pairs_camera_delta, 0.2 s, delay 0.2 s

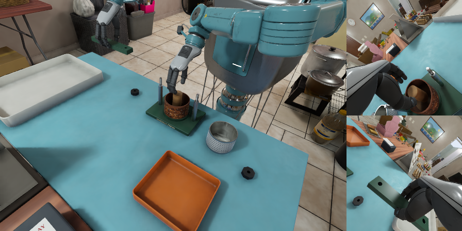R -244 -289 733, -6 72 69, -55 55 -62, 29, tips 15 24 124, 21 68 125, 4 69 125. L 16 -107 654, -5 73 69, 55 -55 63, 52, tips 15 -13 124, 21 -80 126, 4 -80 126. Base. Camera 517, 6 -72 -69

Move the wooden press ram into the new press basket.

R: position x=+0 y=+0 z=-1 rotation rx=+0.1 ry=-0.1 rz=+0.2 grip=-15 thumb thumb_x=+2 thumb_y=+19 thumb_z=-5 index index_x=+0 index_y=-13 index_z=-4 middle middle_x=-1 middle_y=-6 middle_z=-2 | L: position x=+0 y=+5 z=+4 rotation rx=+0.1 ry=-0.1 rz=+0.3 grip=+1 thumb thumb_x=+0 thumb_y=+1 thumb_z=+0 index index_x=+0 index_y=+0 index_z=+0 middle middle_x=+0 middle_y=-1 middle_z=+0 | base forward=+0 left=+0 turn_left=+0.0
